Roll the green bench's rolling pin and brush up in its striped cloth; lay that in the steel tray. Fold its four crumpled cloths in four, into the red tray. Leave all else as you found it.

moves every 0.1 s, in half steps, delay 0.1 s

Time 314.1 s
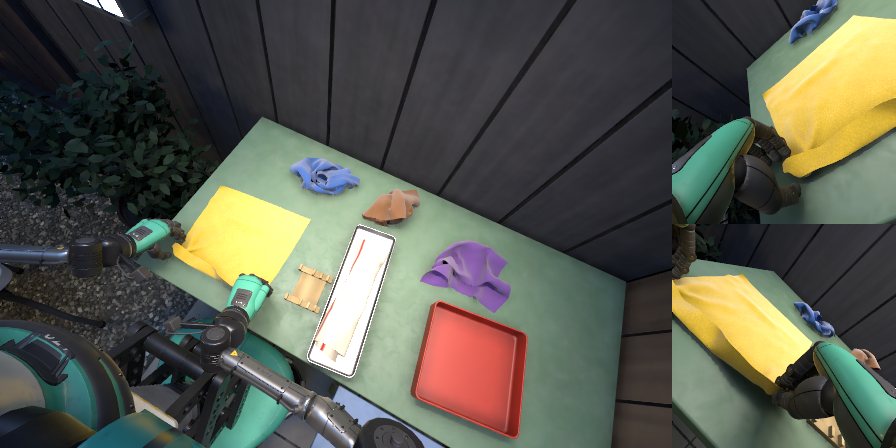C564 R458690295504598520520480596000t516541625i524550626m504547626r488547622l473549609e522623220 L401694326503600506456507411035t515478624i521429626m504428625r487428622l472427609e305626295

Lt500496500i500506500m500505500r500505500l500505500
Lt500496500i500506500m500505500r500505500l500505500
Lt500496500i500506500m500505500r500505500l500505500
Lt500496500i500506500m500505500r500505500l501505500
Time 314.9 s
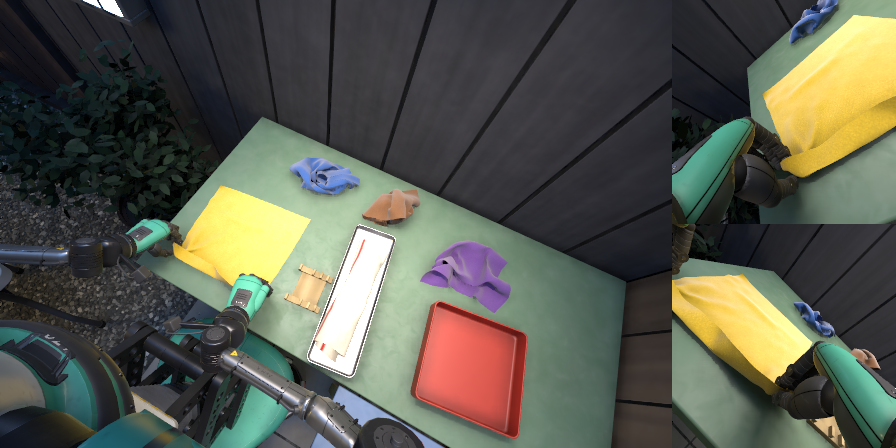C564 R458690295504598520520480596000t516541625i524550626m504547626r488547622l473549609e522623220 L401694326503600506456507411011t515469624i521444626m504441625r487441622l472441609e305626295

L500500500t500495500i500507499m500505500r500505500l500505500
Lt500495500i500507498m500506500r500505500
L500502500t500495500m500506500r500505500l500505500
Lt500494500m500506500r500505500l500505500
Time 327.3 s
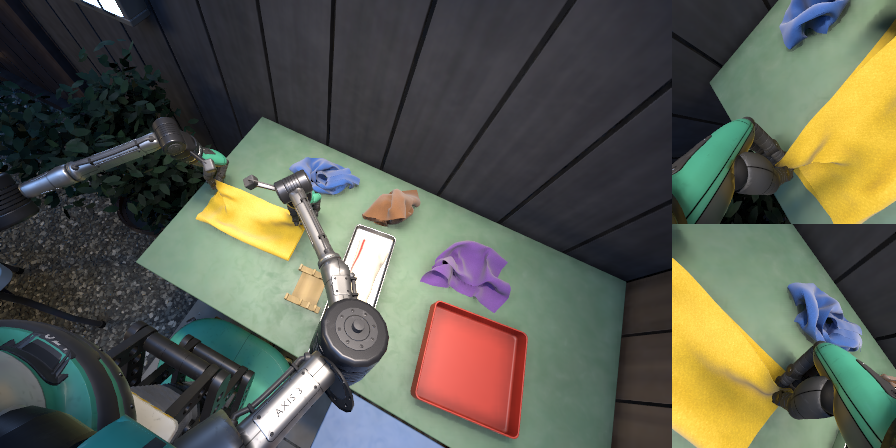C564 R483687344493594467519534592000t516542625i524551626m504548626r488547622l473549609e510613259 L423688371480594473444466424000t513456624i519449626m505451626r487453622l472451609e347632321

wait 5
R501504502 L500502500
R502508503497498499500 L501508502498500501500
R502514503496498501500 L501514504
R503516505 L502516506498502504500
R504520507498500501500 L502518506
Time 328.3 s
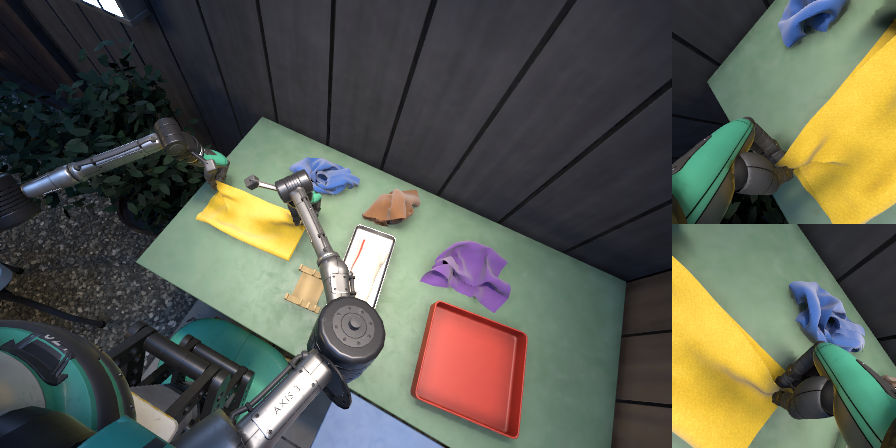C564 R484689345493594465519535592000t516542625i524551626m504548626r488547622l473549609e508614260 L423689371480594472444465425000t513456624i519449626m505451626r487453622l472451609e348632321

R504518507497500499500 L504518507498500501500
R503516505497500499500 L503514505498500501500
R501510504498500501500 L501510504
R501506502
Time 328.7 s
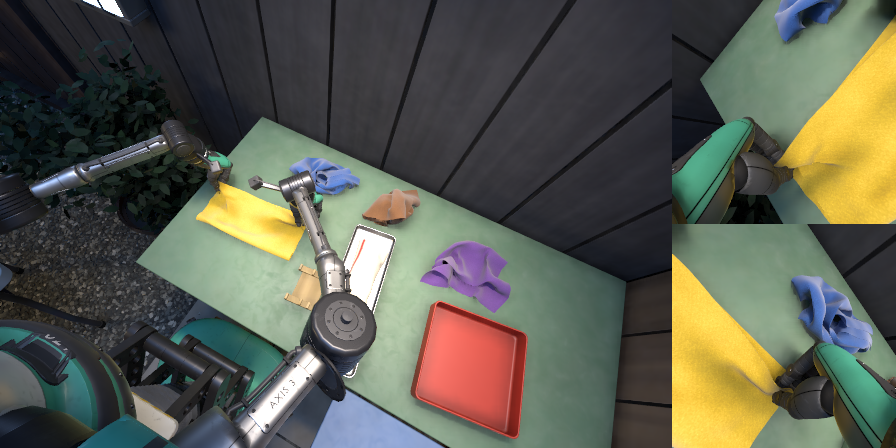C564 R484693346493593463518537591000t516542625i524551626m504548626r488547622l473549609e506616262 L424693373478593470445463426000t513456624i519449626m505451626r487453622l472451609e351633321

hold
hold
hold
hold
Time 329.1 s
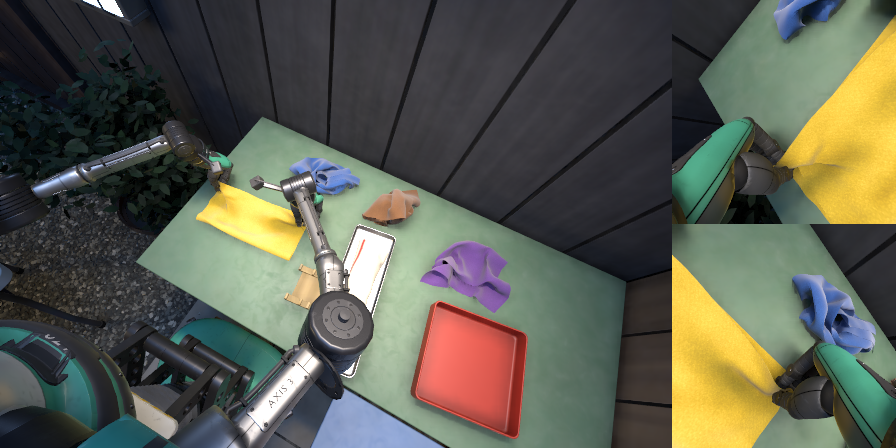C564 R484694346492593463518537591000t516542625i524551626m504548626r488547622l473549609e505616263 L423693373477593471444463426000t513456624i519449626m505451626r487453622l472451609e351633321

R501498502 L501498502
R502498503t501517493i497491496m500497497r499503500l499504500 L502498503t504485494i501509496m500504497r500497500l500497501
R503496505t500502498i497502499m500508500r500507500l499508500 L503498505t503500498i501498499m499493498r500490500l499490501
R502496506t499489499i499514501m500512500r500516501l499517500 L503498505t502514500i501488500m499486499r500487500l500484500
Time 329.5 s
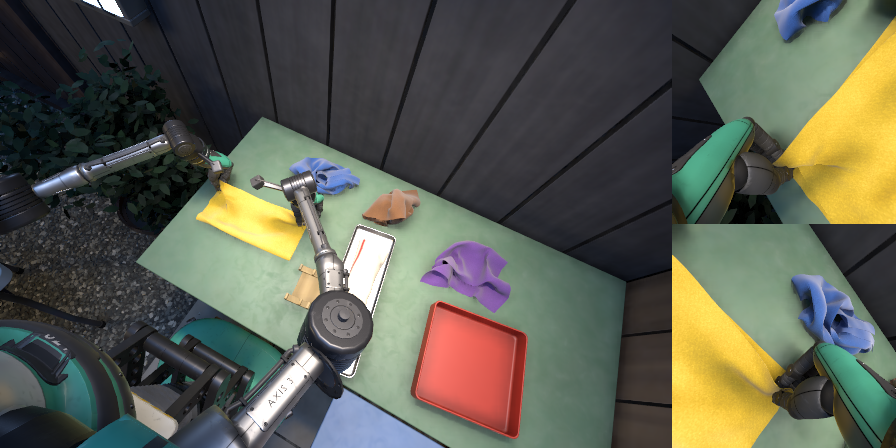C564 R485694347492593463518537591000t516542625i523551626m504548625r487549621l473551609e505616263 L424693373477593471445463426000t513456624i520449625m505451626r487451622l472449610e352632321

Rt500486500i498514500m500516500r500513500 Lt502517501i501488501r500484501l500488500
Rt501486500i499514499m500513499 Lt501514501i501489500m500489500r500489500l501494499
Rt500494501i499506499m500507500r500505500l501505500 Lm500495500l501495500
Rt500499500m500502500r500504500
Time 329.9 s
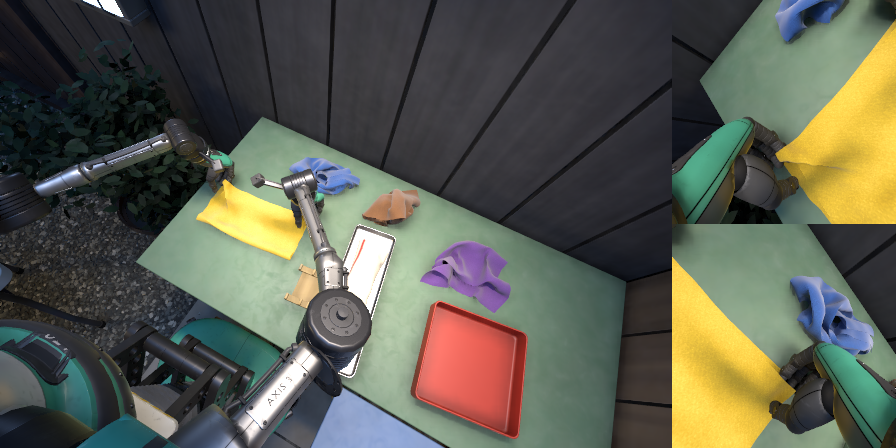C564 R485693347492593463518537591020t515529624i521564626m504564625r487563622l472566609e505616263 L424693374477593470444463426019t515471624i521437626m504437625r487435622l472435609e352632321

R502500499 Ll500497500
L498498501
R507500500 L496498505
R516498499502498499500 L492498510
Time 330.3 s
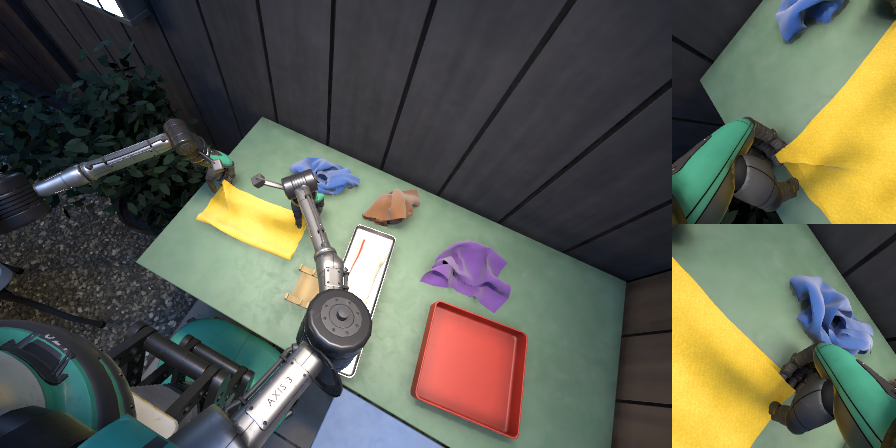C564 R485693347492593463518537591023t515528624i521566626m504566625r487566622l473568609e505616263 L424693374477593471444463426023t515472624i521435625m504435625r487434622l472432609e352632321

R525496498 L487496516502500499500
R529494497502496499500 L484494518
R527490496504496499500e518488488 L484490518502500496500
R521484495507494500500 L486484515504500495500
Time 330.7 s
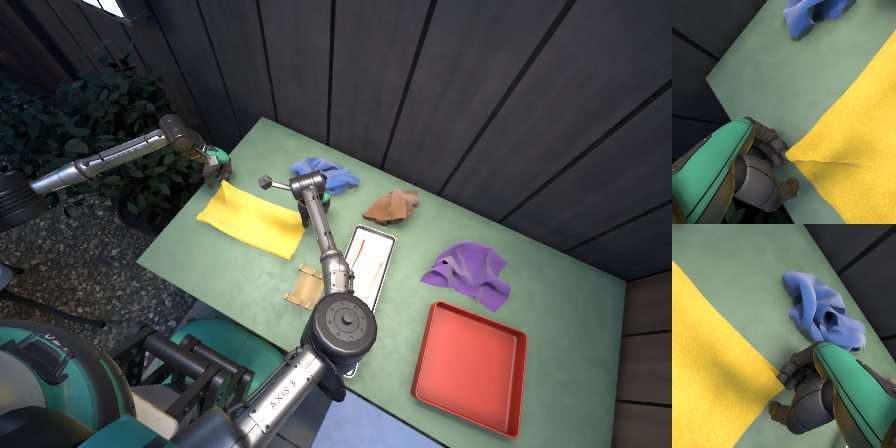C564 R491693347494593464517536592023t515528624i521566626m504566625r487566622l473568609e506615262 L421692377478593471444464425023t515472624i521435625m504435625r487434622l472432609e351632322

R508472494512488499500 L488472508509500492500e468490502
R499460491514480500500 L493460500513500491500
R495450489516478499500 L493450497513500491500
R495446486513482498500 L495448496510500493500
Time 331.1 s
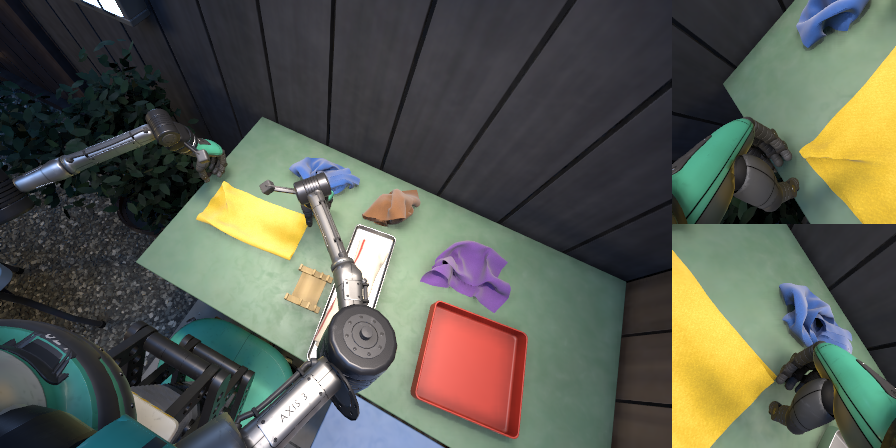C564 R492686346498596472507528596023t515528624i521566626m504566625r487566622l473568609e512613257 L419686379483596478442472423023t515472624i521435625m504435625r487434622l472432609e345630322

R494454487510486500500 L496454498507498493500
R496466491506490501500 L499466498
R497482495503494501500 L499482498503500498500
hold
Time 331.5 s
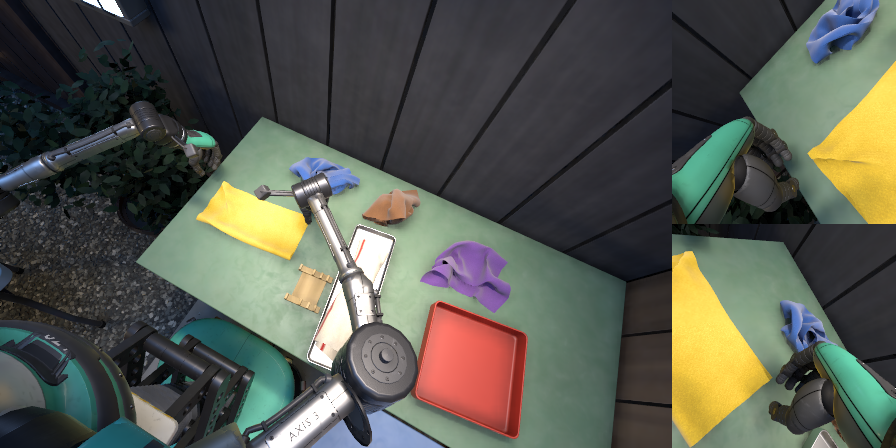C564 R491678344501598479499521598023t515528624i521566626m504566625r487566622l473568609e517610251 L419678379488598482442478421023t515472624i521435625m504435625r487434622l472432609e340628321

hold
R500500500 L500500500
Rt500497500i500502500m500502500r500503500l500503500
R494498499501496502500t500492500i500508500m500508500r500508500l500508500
R487496499503490501500t500486500i500513500m500513500r500511500l500513500
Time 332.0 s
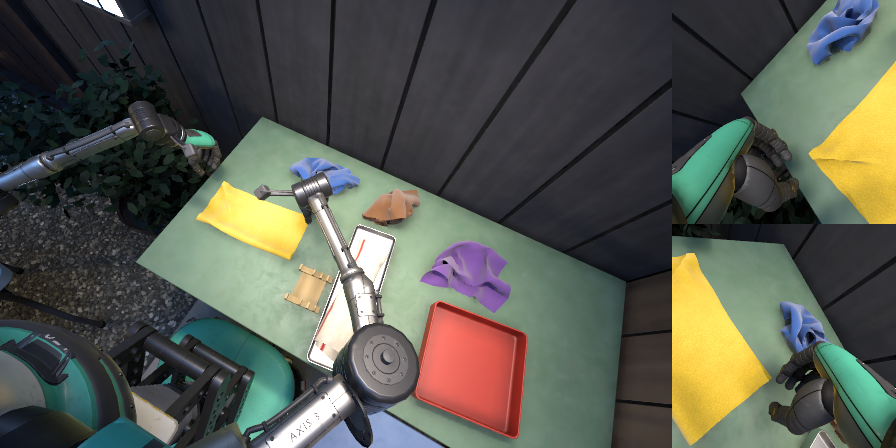C564 R491677344501598479498521598026t515527624i521567626m504567625r487568622l473570609e518609251 L419677379487598483442479421023t515472624i521435625m504435625r487434622l472432609e339628321

R477496499503482501500t500483500i500516500m500515500r500512500l500516500
R470496499504476502500i500512500m500512500r500512500l500511500
R463496499505472504500
R461496500507468503500l500501500
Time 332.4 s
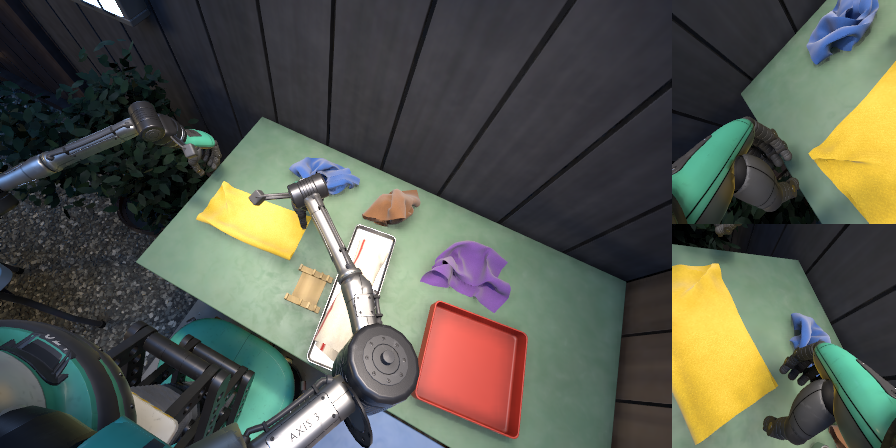C564 R486677344503598482484518597060t515509624i521584626m504584625r487583622l473587610e518610251 L419677379487598483442479422023t515472624i521435625m504435625r487434622l472432609e339628321

R458496499507466503500
R458498499507466503500e497498507
R458498499507466503500l500501500
R460498501507466503500
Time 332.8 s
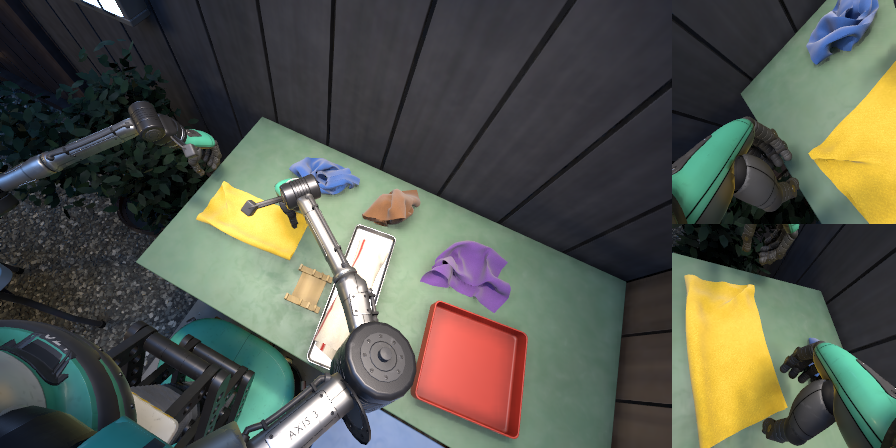C564 R479676344505599487464514592063t515508624i521586626m504586625r487586622l473588610e517610251 L419677379487598483442479422023t515472624i521435625m504435625r487434622l472432609e339628321

R458498502506466505500l499501499 L500498500
R458500502505466504500l499502499
R458504502505466504500l499502499
R458508502503466505500l499502499
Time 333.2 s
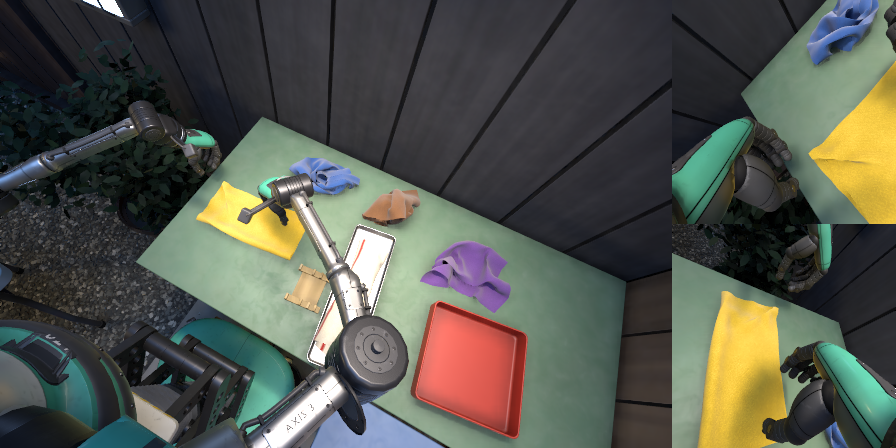C564 R469676345505600493439509579063t515508624i521586626m504586625r487586622l473587610e515612254 L419677379487598483442479421023t515472624i521435625m504435625r487434622l472432609e339628322

R459512504503466505500
R460514505503466505500l500502499
R457520505503466505500l499503499
R457522505503468505500l499504499
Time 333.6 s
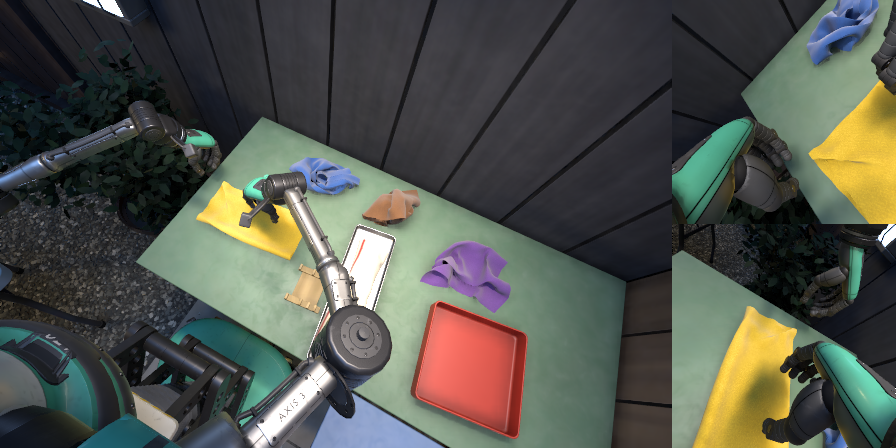C564 R460679346503600497422505562063t515508624i521586626m504586625r487586622l473585610e511615257 L419677379487598483442479421023t515472624i521435625m504435625r487434622l472432609e339628322

R463522506503470505500l499504499
R467520505503474505500
R473516504502480503500l500502499
R482510502501486502500
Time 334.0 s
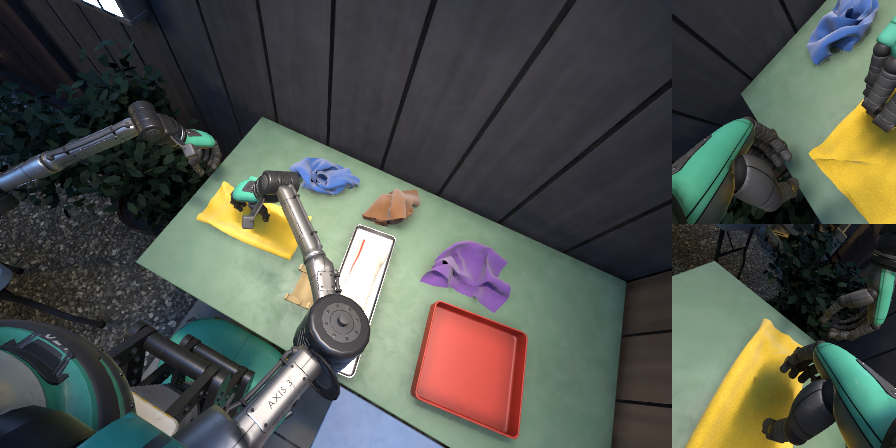C564 R453684347500600499411501545063t515508624i521586626m504586625r487586622l472589609e504619262 L419677379487598483442479422023t515472624i521435625m504435625r487434622l472432609e339628322

R491506501501492502500
R497502499
Rl499502499
hold
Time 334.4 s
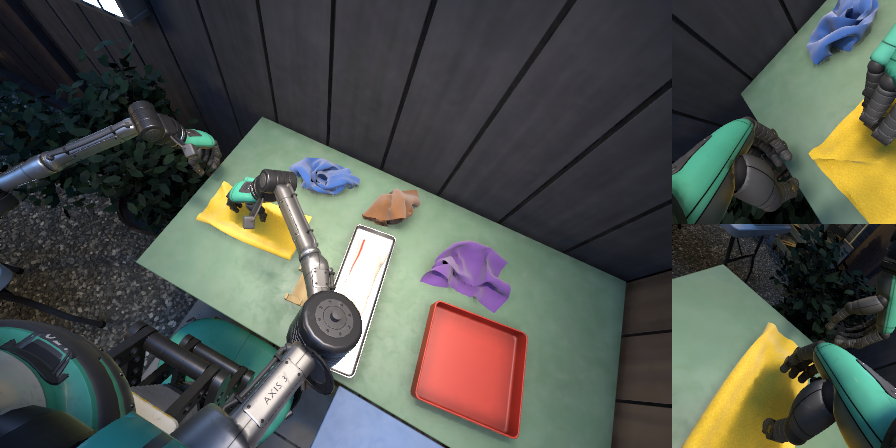C564 R451685348500600500408500540063t515508624i521586626m504586625r487586622l473586610e501620264 L419677379487598483442479422023t515472624i521435625m504435625r487434622l472432609e339628322

R500500500
R500504500
R500508500
R500512500
R502516499
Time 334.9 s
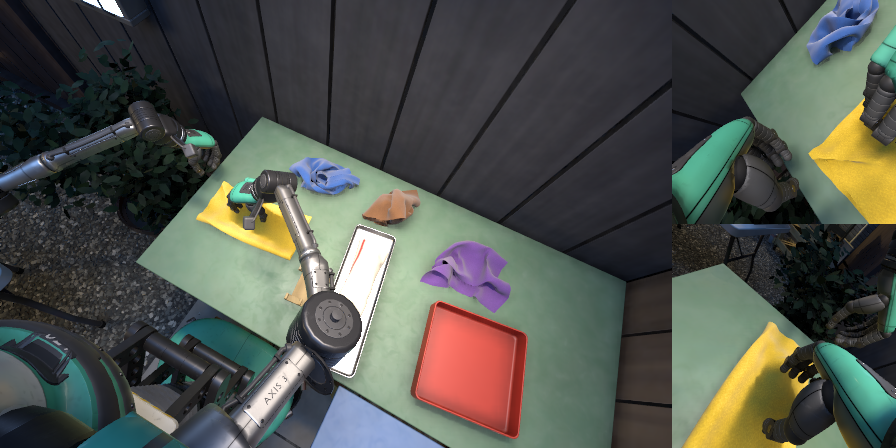C564 R451686347500600500408500540063t515508624i521586626m504586625r487586622l473585610e501621264 L419677379487598483442479422023t515472624i521435625m504435625r487434622l472432609e339628322

R502522499e495502503
R500526500
R500524500
R499520498
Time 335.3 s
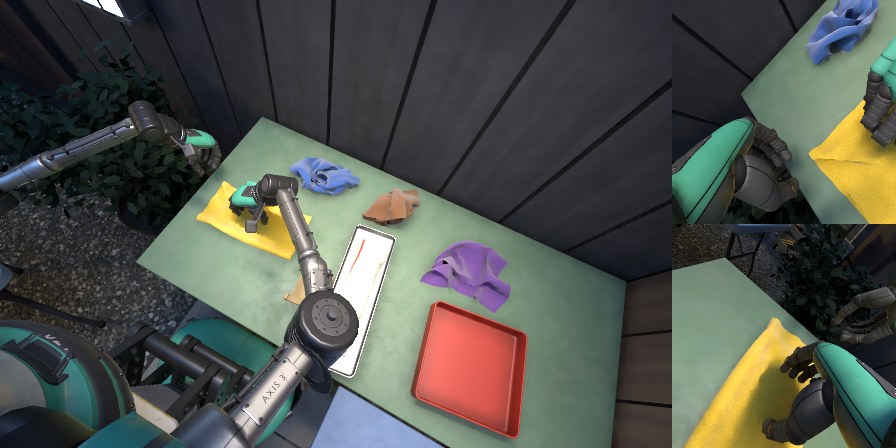C564 R451690348500600500408500540063t515508624i521586626m504586625r487586622l473585610e500621264 L419677379487598483442479421023t515472624i521435625m504435625r487434622l472432609e339628322

R500514500
R500510500
R500506500
hold
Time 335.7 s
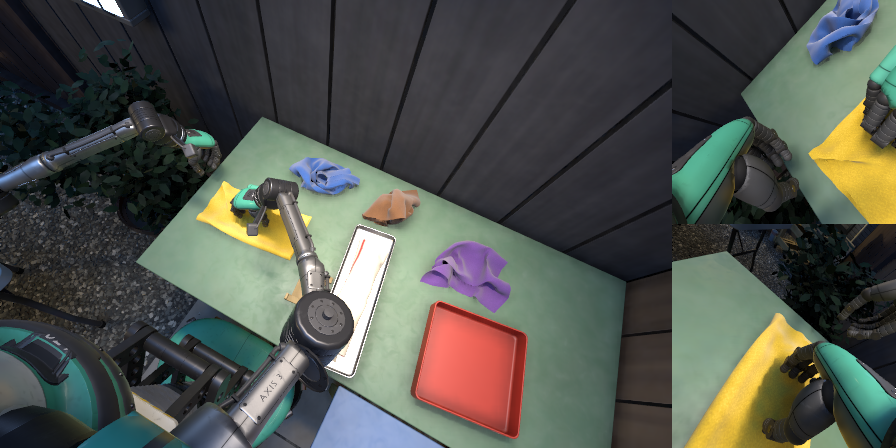C564 R451693348500600500409500540063t515508624i521586626m504586625r487586622l473585610e498623264 L419677379487598483442479421023t515472624i521435625m504435625r487434622l472432609e339628321

hold
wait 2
R500504500
R500506500
R500508500
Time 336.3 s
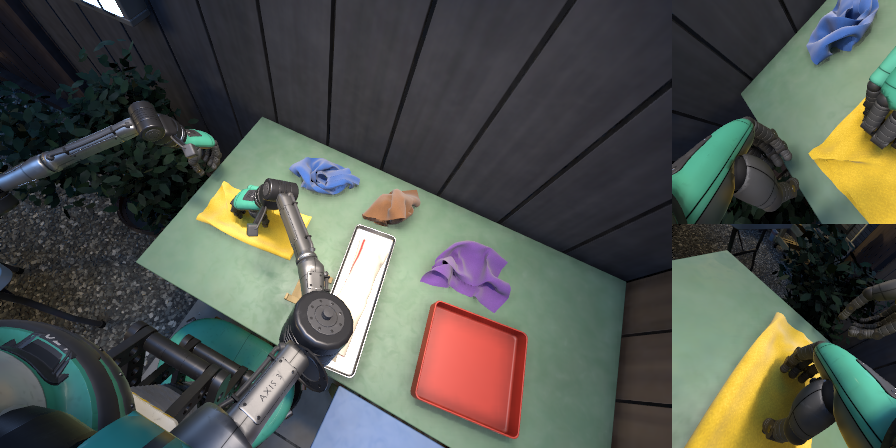C564 R451694348500600500409500540063t515508624i521586626m504586625r487586622l473585610e498623264 L419677379487598483442479422023t515472624i521435625m504435625r487434622l472432609e339628322

R502508499
R501510497
R501510497501500497500
hold
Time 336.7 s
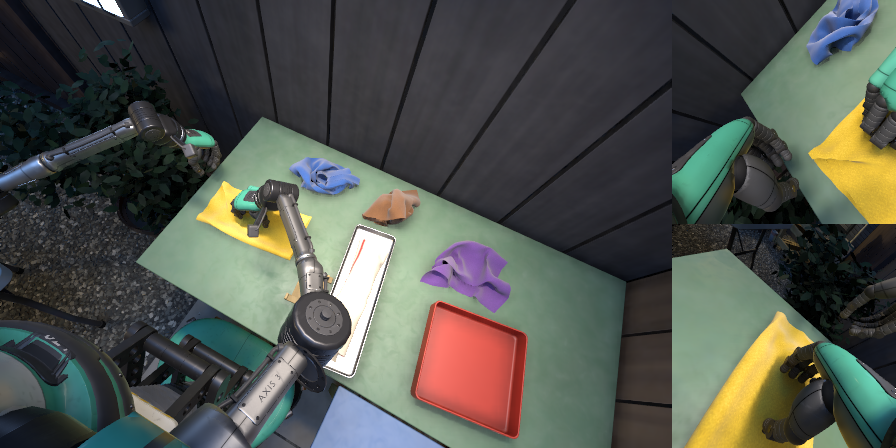C564 R451695348499600500409499540063t515508624i521585626m504585625r487586622l473585610e498624264 L419677379487598483442479421023t515472624i521435625m504435625r487434622l472432609e339628321

R502508499
Rm500501501
Ri500500499
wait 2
Rt500506500i500494500m500495500r500494500l499500499
Rt500512500i500489500m500489500r500489500l499495499
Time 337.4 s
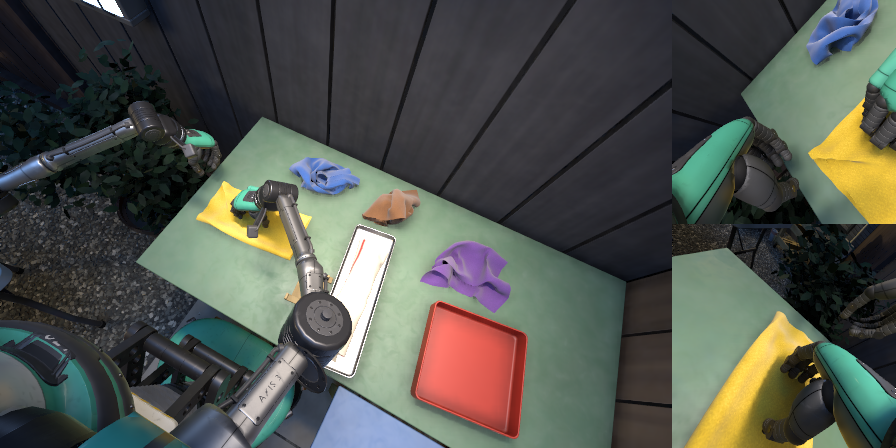C564 R451695348500600501408499540062t515508624i521585625m504585625r487586622l473585610e498624264 L419677379487598483442479421023t515472624i521435625m504435625r487434622l472432609e339628321

Rt500513500i500487500m500488500r500488500l499495499
R501510497t500512500i500489500m500489500r500489500l500496498
R501510497t500510500i500496501m500496501r500495500l500493499
Rt501503500i500497501m500496501r500497500l500497500
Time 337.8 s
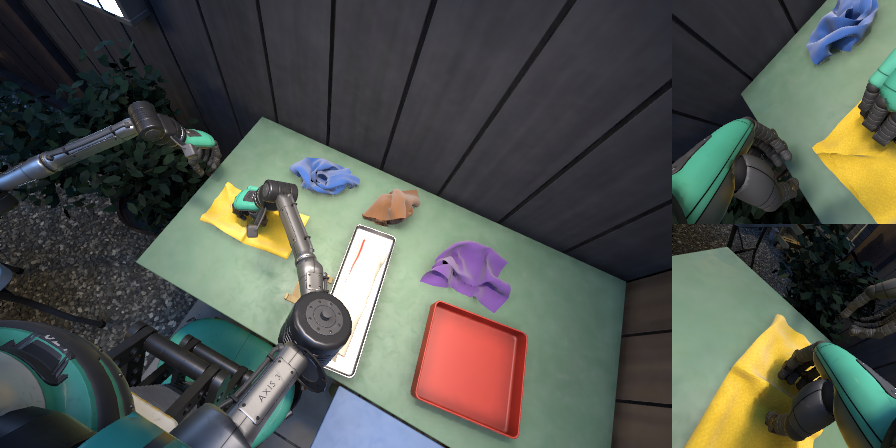C564 R451695348501600501409500540041t514517624i521572625m504573625r487573622l473579610e498624264 L419677379487598483442479421023t515472624i521435625m504435625r487434622l472432609e339628322

R502508499t501504500l500495500
Ri500499500m500499500r500496500l500494500
Rt501507499i500496499m500499499r500494500l500492500
Rt501511498i500494499m500497499l500493500
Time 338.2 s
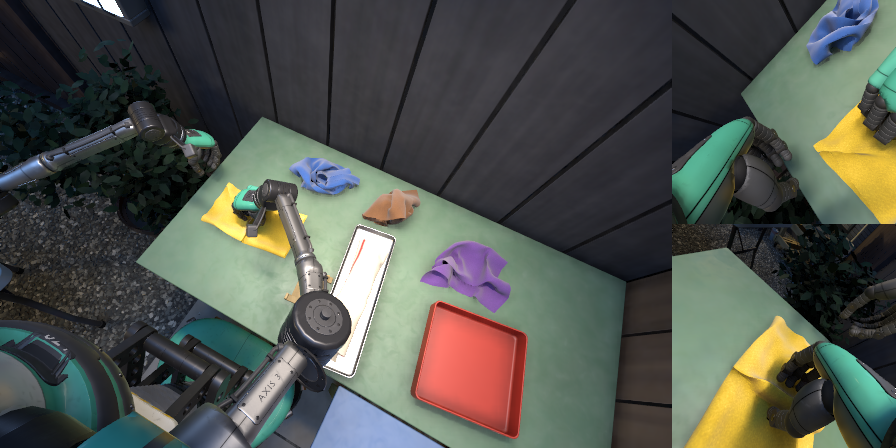C564 R451695348500600501408500540033t515522625i521569626m504570625r487569622l473572609e498624264 L419677379487598483442479421023t515472624i521435625m504435625r487434622l472432609e339628322

hold
R501508497i500496499r500498500
Rt500502500m500498501r500497500l500498500
Rt499499500i500499500
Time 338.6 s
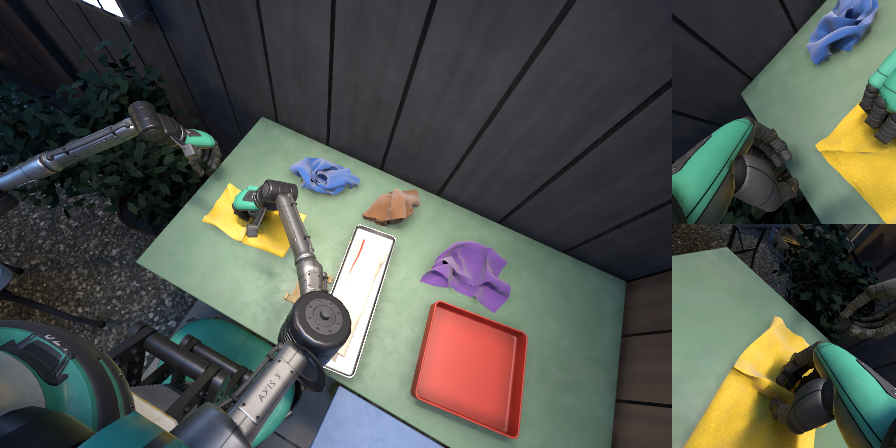C564 R451695348500600501409500540019t516532623i521564625m504567624r487564622l473565609e498624264 L419677379487598483442479421023t515472624i521435625m504435625r487434622l472432609e339628322

Rt499497501l500498500
Ri500500501r500499500l500498500
Rr500499500
Rt500498501r500498500
Rt500500501i500499500m500499500l500499500
Rt500505499i500497500m500498500l500498500
Rt501508498i500495499m500497499r500499500
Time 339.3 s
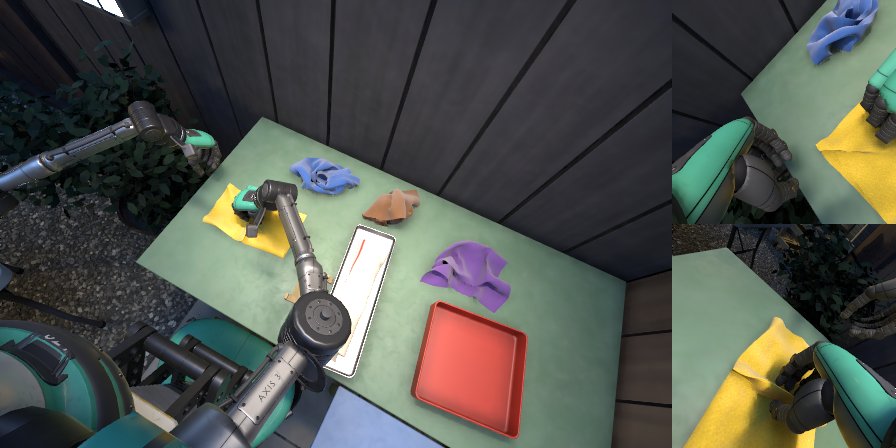C564 R451695348500600501409500540019t515530624i521563625m504565625r487560622l473562609e498624264 L419677379487598483442479421023t515472624i521435625m504435625r487434622l472432609e339628321

Ri500495499m500497500r500498500
Rt500505499i500496499m500497500l500499500
Rl500499500
Rt500502500i500498500m500499500r500499500l500498500
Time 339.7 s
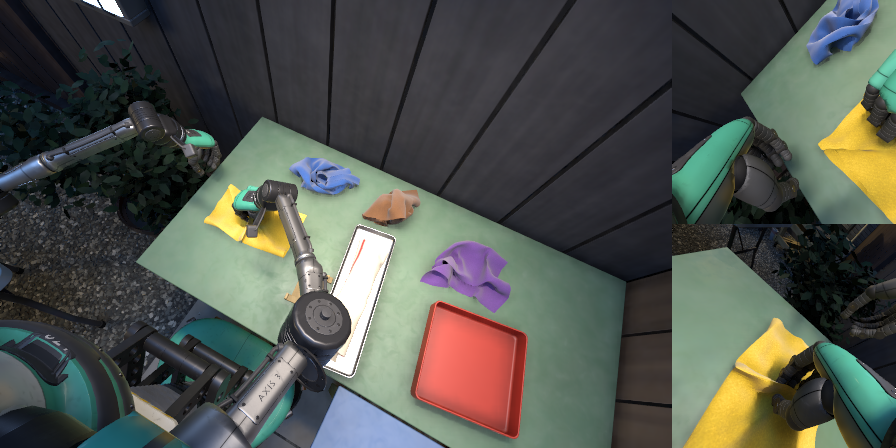C564 R451695348500600501408500540007t516537622i521558624m504561624r487558622l473560609e498624264 L419677379487598483442479421023t515472624i521435625m504435625r487434622l472432609e339628321

R503508498t500502500i500497500m500499500r500498500
Rt500503499l500498500
Ri500497499m500498500r500498500
Rt500504499i500497499l500498500
hold
Rr500499500
Ri500497499m500499500
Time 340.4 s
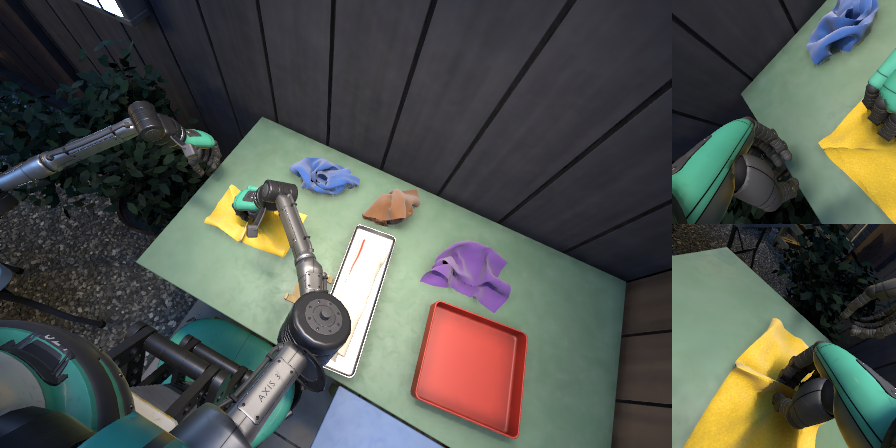C564 R451695348500600501409500540004t516539622i521557624m504558624r487555622l473557609e498624264 L419677379487598483442479421023t515472624i521435625m504435625r487434622l472432609e339628322

Rr500499500
R500500500500500500500t500505498i500496499m500498500
R502502499t501513495i499492498m500497499
R503502498497500499500t502518492i499489496m500495498l499499500
R502496496t502517493r500499500
R501490497l500499500
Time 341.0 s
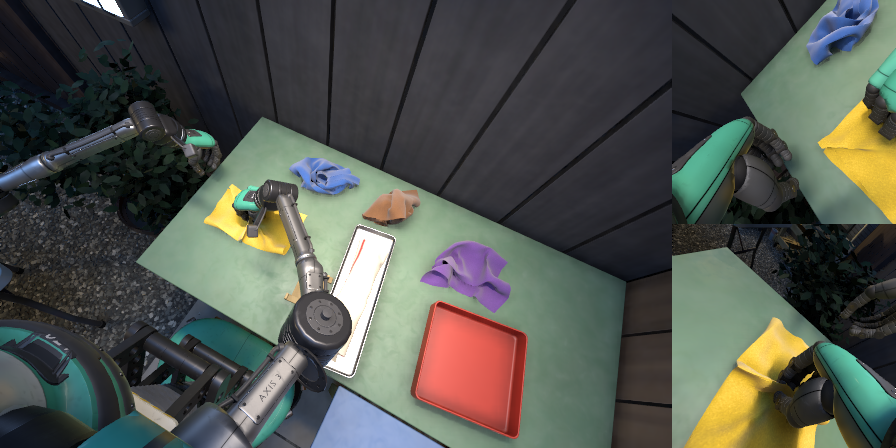C564 R451695348500600500409500540000t515542621i521555624m504556624r487554622l473556609e498624264 L419677379487598483442479422023t515472624i521435625m504435625r487434622l472432609e339628322

R501480497i500488496m500496499r500499500l500499500
R502472499t502517493r500499500l500499500
R502468499m500495499r500498500l500499500
R500466500t502517493i498487495m500495498l500498500
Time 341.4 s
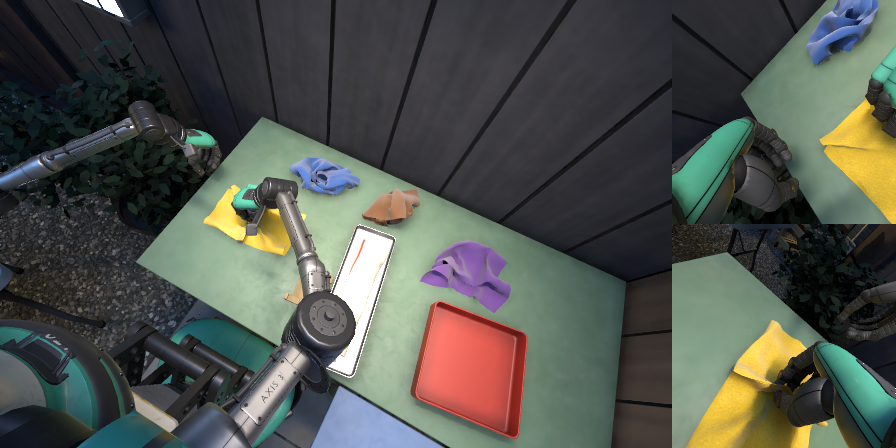C564 R451692347500600500408501540000t515543622i522556625m504555624r487553622l472555609e499622264 L419677379487598483442479422023t515472624i521435625m504435625r487434622l472432609e339628322

R499464498i498486495m500494498r500498500
R500460500t503517493l500498500
R501460502t503518492i498485494
R500462500m501494497r500499500l500498500
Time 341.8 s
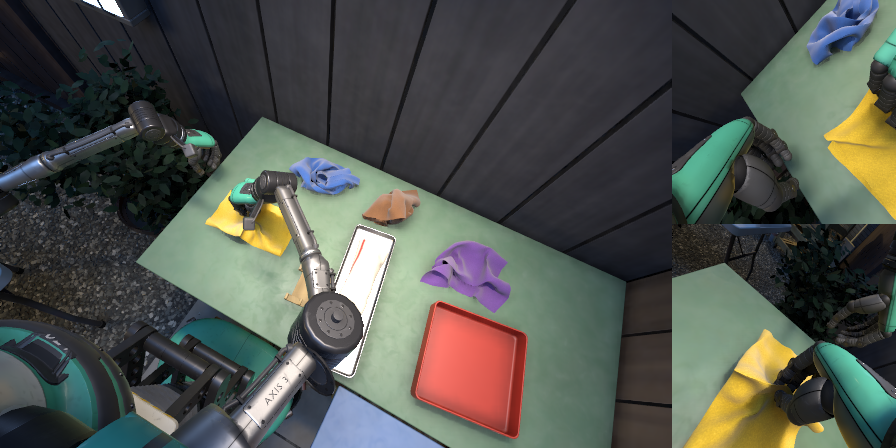C564 R451684347500600500408501540000t515543622i522555626m504555625r487551622l472553609e502620263 L419677379487598483442479422023t515472624i521435625m504435625r487434622l472432609e339628322

R499470498
R500476500r500499500
R500488500
hold
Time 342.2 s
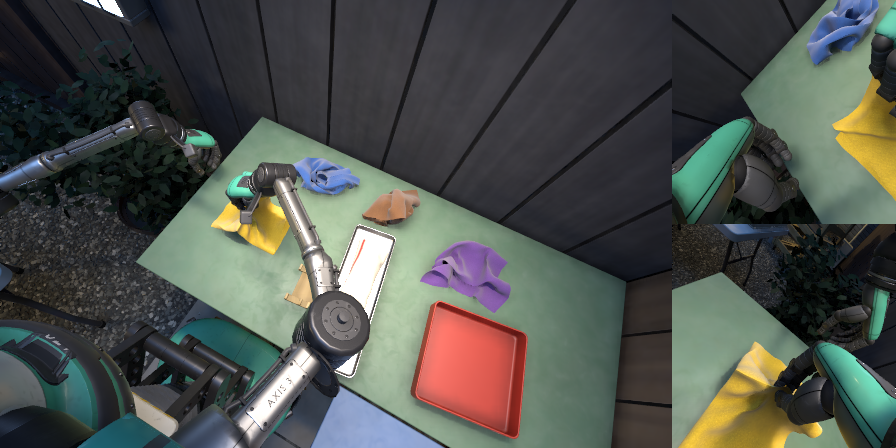C564 R451678347500600500409500540000t514543622i520556626m504554625r487550622l472551609e504617263 L419677379487598483442479421023t515472624i521435625m504435625r487434622l472432609e339628322

hold
hold
R500494500
R500486500e506488501
R500478500500502500500
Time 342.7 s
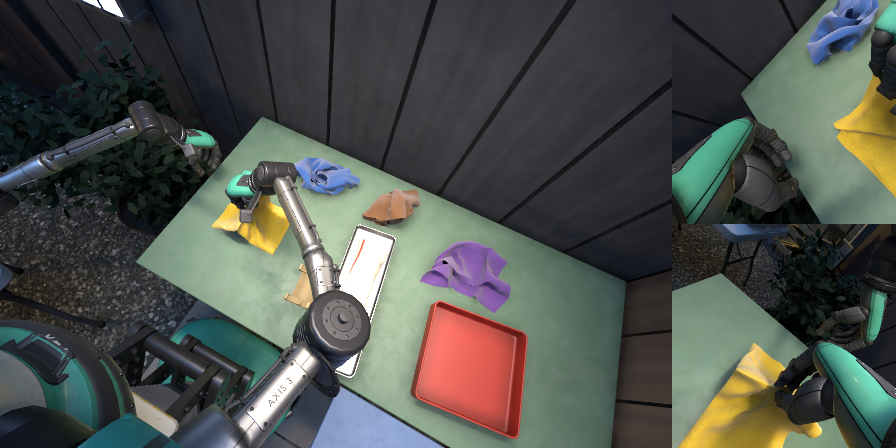C564 R451677347500600499408500540000t514543622i520556626m504554625r487549622l472551609e504617263 L419677379487598483442479422023t515472624i521435625m504435625r487434622l472432609e339628322

R500472500500504500500
R500466500500506500500
R500462500500506500500
R502460499500506500500
